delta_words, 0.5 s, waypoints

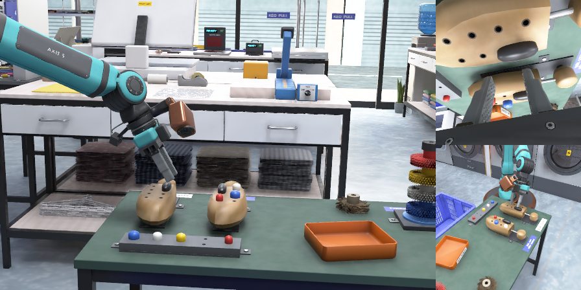R -107 380 1382, 48 87 -4, 7 0 100, 37. Camera 489, 0 22 98, 100 -2 0

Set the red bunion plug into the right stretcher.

R right 68 up 4 near 119 ccw 8
